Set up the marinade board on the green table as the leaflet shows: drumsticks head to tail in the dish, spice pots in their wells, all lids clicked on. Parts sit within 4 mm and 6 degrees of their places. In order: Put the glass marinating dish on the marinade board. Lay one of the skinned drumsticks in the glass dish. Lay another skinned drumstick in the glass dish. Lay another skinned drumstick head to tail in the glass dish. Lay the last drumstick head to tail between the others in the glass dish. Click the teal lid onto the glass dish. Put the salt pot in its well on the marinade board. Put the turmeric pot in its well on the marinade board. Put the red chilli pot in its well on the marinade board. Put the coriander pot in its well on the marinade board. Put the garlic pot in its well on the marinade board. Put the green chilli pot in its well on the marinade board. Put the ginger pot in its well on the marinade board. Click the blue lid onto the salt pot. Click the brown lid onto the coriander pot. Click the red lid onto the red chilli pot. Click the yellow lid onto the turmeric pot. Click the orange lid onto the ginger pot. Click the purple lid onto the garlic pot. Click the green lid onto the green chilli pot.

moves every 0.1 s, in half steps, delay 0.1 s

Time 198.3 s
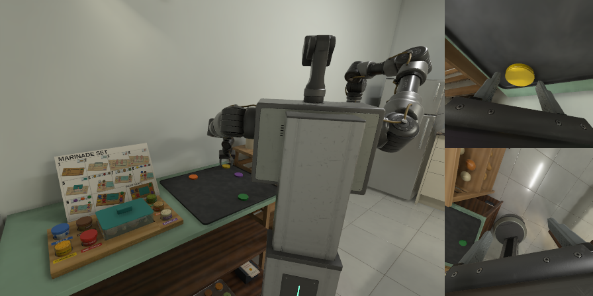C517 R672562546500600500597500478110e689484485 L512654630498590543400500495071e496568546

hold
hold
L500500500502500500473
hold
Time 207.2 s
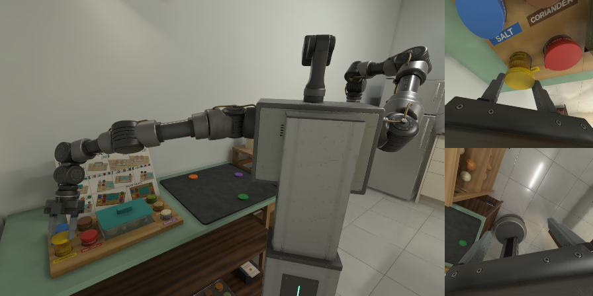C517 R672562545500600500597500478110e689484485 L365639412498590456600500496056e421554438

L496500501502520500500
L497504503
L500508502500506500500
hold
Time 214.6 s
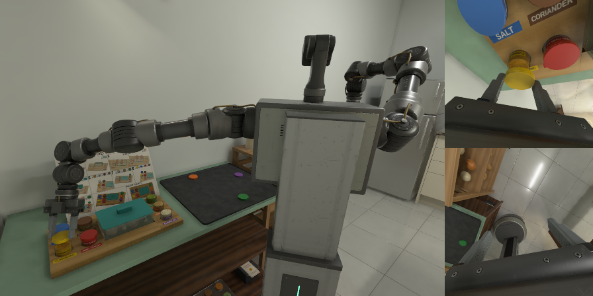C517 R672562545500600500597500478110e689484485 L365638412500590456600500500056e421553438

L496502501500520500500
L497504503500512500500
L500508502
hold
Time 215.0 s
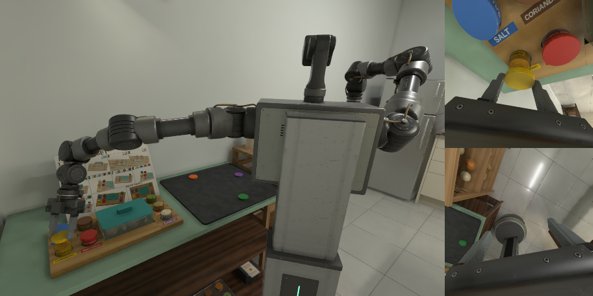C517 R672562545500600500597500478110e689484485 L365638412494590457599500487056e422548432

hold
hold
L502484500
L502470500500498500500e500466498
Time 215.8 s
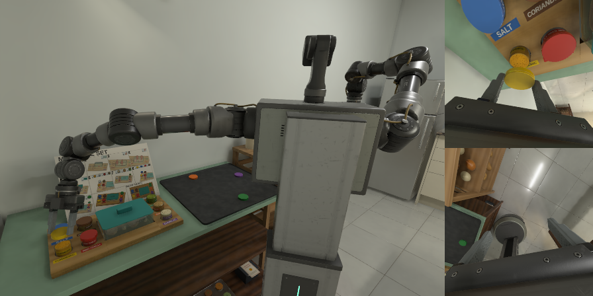C517 R673562545500600500597500478110e689484485 L366633412498590457600500497056e421544434

L500498502500480500500
L500498500
hold
hold
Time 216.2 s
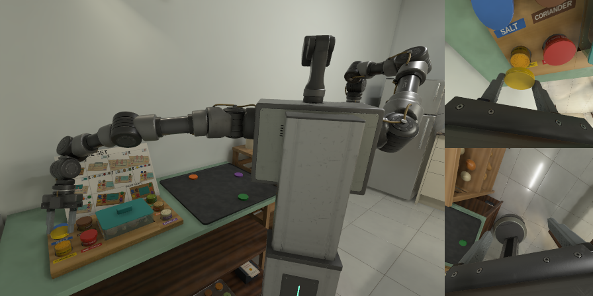C517 R672561546500600500597500478110e689484485 L365633412503590457600500508056e420548441

hold
L496504499500510500500
L492506500500522500500
L494512499500532500500
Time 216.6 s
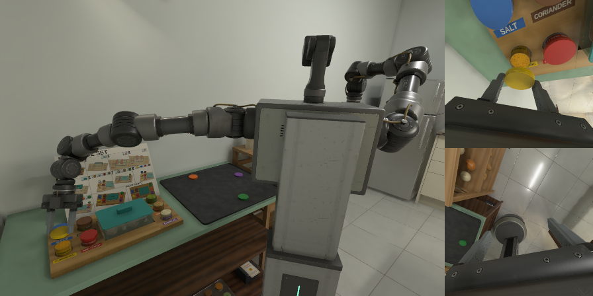C517 R672562546500600500597500478110e689484485 L365633412502590456600500504056e420547441

L496518499500536500500
L500522500502534500500
L498524501502528500500
L498520501500518500500
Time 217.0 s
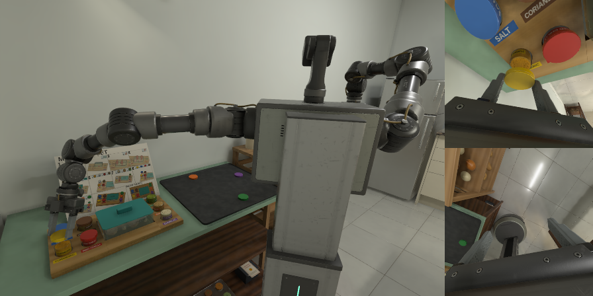C517 R672562545500600500597500478110e689484485 L364637412492590457598500482056e421543433

L498514501500510500500
L500508500
hold
hold
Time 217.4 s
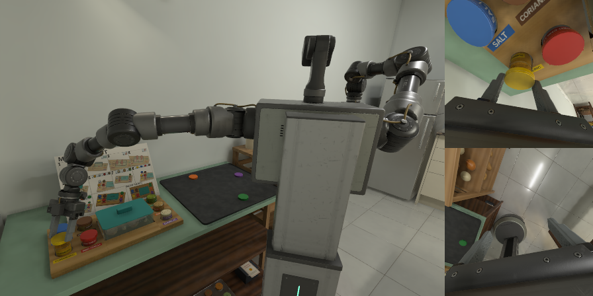C517 R672562545500600500597500478110e689484485 L364640412490590458597500476056e422544431

hold
hold
L500510500
L500520502500502500500
L500524502500506500500
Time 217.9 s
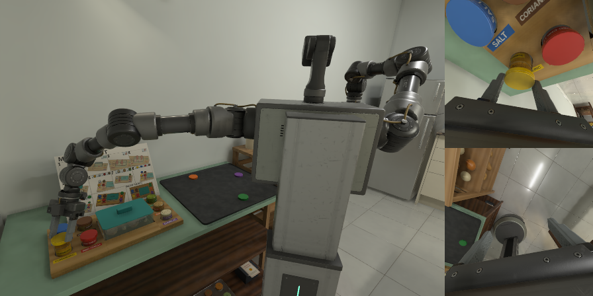C517 R672562545500600500597500478110e689484485 L364640412490590458597500476056e422544431

L500520502500512500500
L500514500500520500500
L500508500500524500500
L500506500500526500500
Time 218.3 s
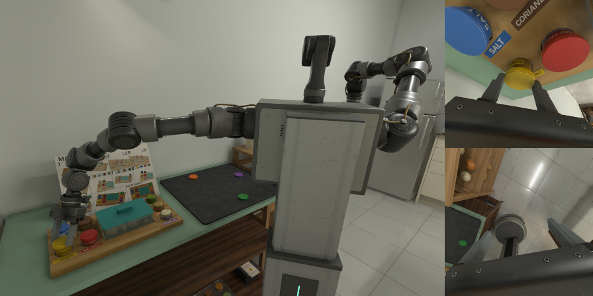C517 R672562545500600500597500478110e689484485 L364644412487590459595500469056e422546430

L500508500502522500500
L500506500500514500500
L500502500500506500500
hold
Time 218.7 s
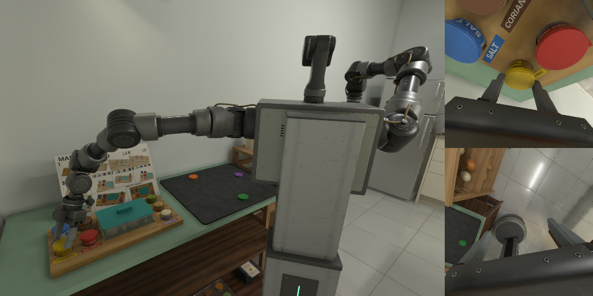C517 R672562545500600500597500478110e689484485 L364645412481590461590500456056e423544427

L500500500
hold
L500502498
L499508498
L499514498
L499520498
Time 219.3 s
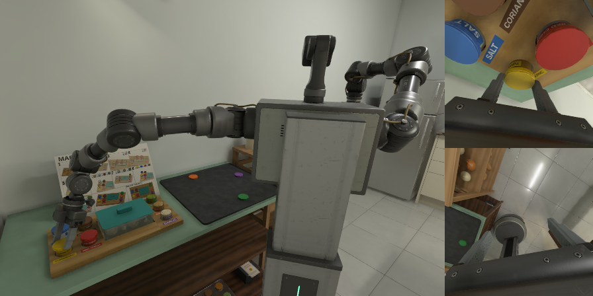C517 R672562545500600500597500478110e689484485 L364646412481590461589500455056e423544427

L497524497
hold
L499512498
L500494500
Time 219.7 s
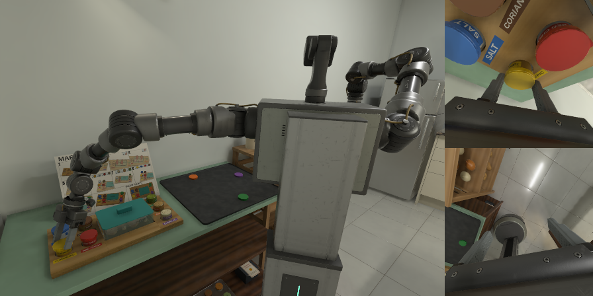C517 R674562546500600500597500478110e689484485 L364646412480590461589500455056e423545428

L500486502
L500486500
hold
L504494501
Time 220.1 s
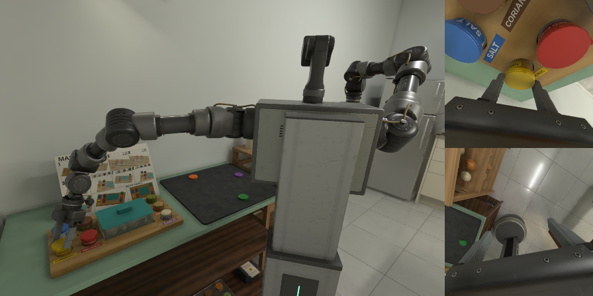C517 R672561545500600500597500478110e689484485 L363645412481590461590500455056e423542427

hold
hold
L500508500
L500514500500500500510
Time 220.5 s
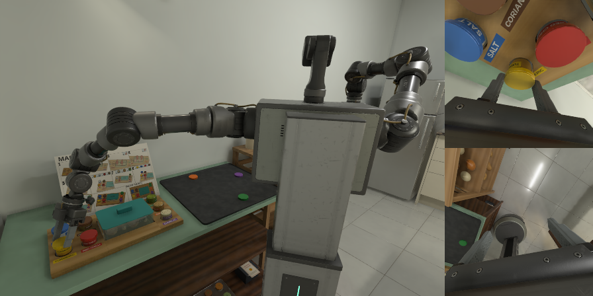C517 R672562545500600500597500478110e689484485 L364644412481590461589500455056e423542427

L502512500
hold
hold
L500496500
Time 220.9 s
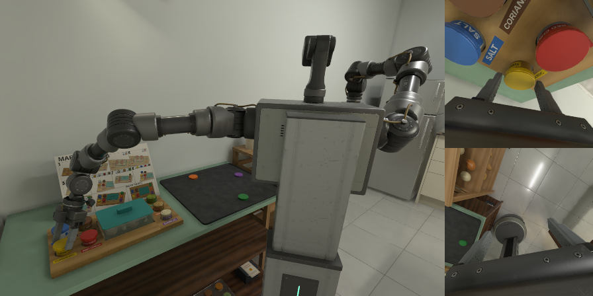C517 R672562545500600500597500478110e689484485 L364646413481590461589500455066e423544427

L500470500
L503440503e506450485
L518418519502500500500e510432476
L539418542504500499500
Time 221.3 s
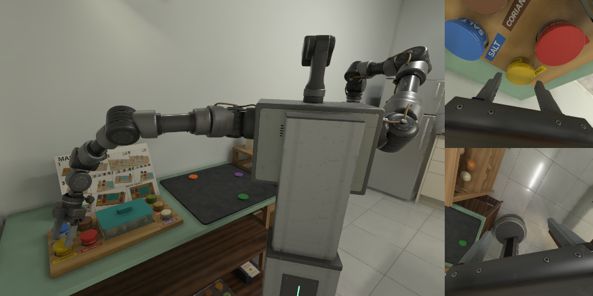C517 R672561545500600500597500478110e689484485 L364641413481590461590500455066e423539426

L560442568505498497500
L572470587505498495505
L578496597507498496500e502484500
L581508600507498496500e500498502
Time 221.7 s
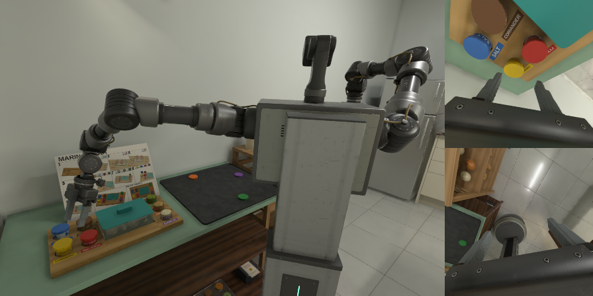C517 R673562545500600500597500478110e689484485 L374629424482591464590500456066e425527423

L584514598509496496500e493512513
L586514598508496494500e490510524
L584514598508498494500e486504540
L583516600508498494500e485496554
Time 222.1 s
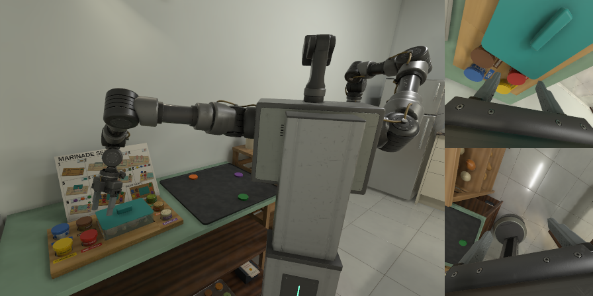C517 R672561545500600500597500478110e689484485 L389631442484593468591501458071e425528425

L581516600507498496500e484500558
L579514599509496496500
L574512602509496496500e485508571
L574514602507498496500
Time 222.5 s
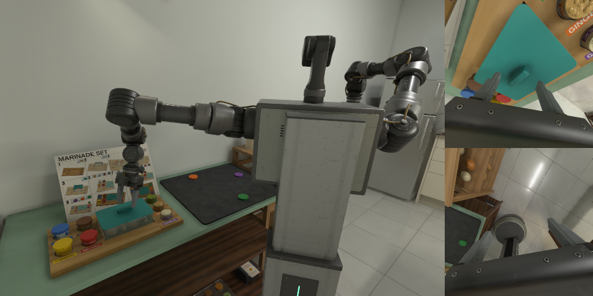C517 R672562546500600500597500478110e689484485 L404634461487595473591500459071e422528435

L572516605507498496500
L569514607507498496500
L567514608509498496500
L565514608509498496500
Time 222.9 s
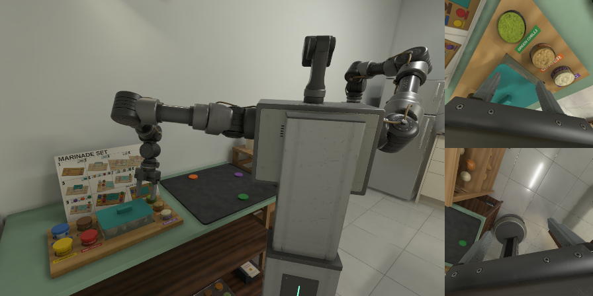C517 R672562546500600500597500478110e689484485 L418636481490597477592500461071e419531450

L560514609509498496500
L558512612507498496500
L557514616507498496500
L555514616507496497500
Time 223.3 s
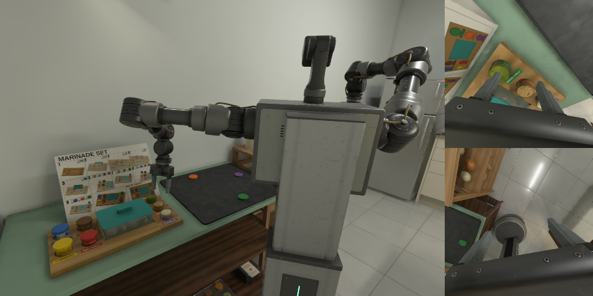C517 R672562545500600500597500478110e689484485 L429639502493598482592500462071e419538467

L551514615509496498500
L550512617509498496500
L546512616509498496500e529528587
L544512617509498498500e536520591
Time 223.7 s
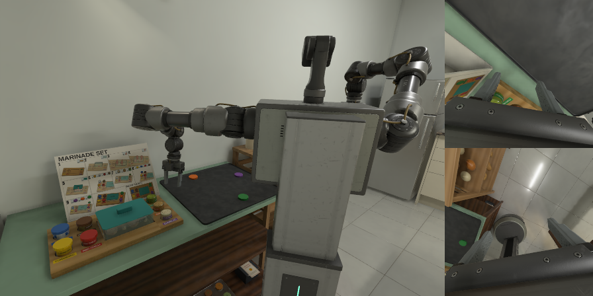C517 R672562545500600500597500478110e689484485 L439641525495599487593500464071e423545484

L542512619509498498500
L542512619509498498500
L542514617509498498500
L542512619509498498500
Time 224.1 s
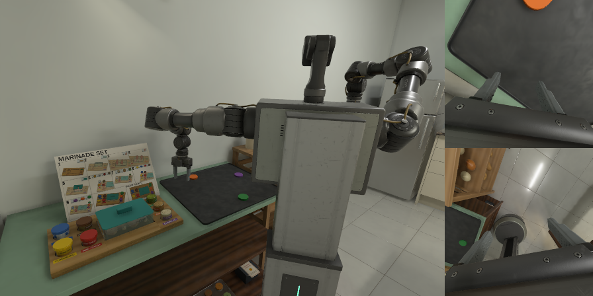C517 R672562545500600500597500478110e689484485 L447644547498600492594499465071e431549502

L542512617509498498500
L543512615509498498500
L536512597509498498500
L526510572
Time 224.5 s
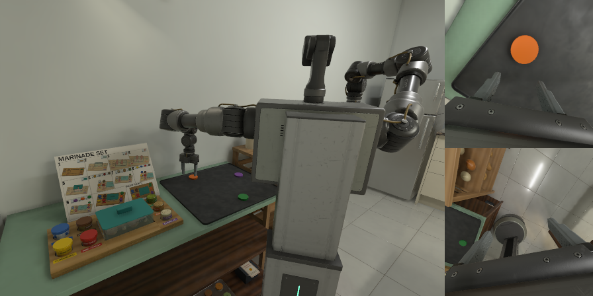C517 R672562545500600500597500478110e689484485 L455646570500600497594499467071e443553518

L513506540
hold
L500500502502500500500
hold
